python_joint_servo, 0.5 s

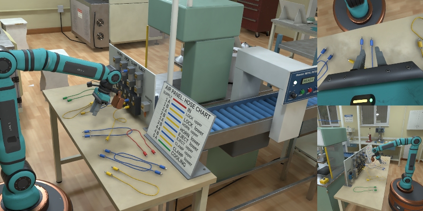R joints 12 -5 116 4 96 4, 476 -72 122, -43 16 -89, 29 96 3, 29. Camera -533 -1411 984, 68 59 -44, 68 -73 5
arm.servo_j([0.207, -0.091, 2.028, 0.067, 1.672, 0.075])
arm.gripper.move(0.029)

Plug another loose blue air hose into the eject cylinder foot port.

arm.servo_j([0.252, -0.070, 2.122, 0.145, 1.572, 0.267])
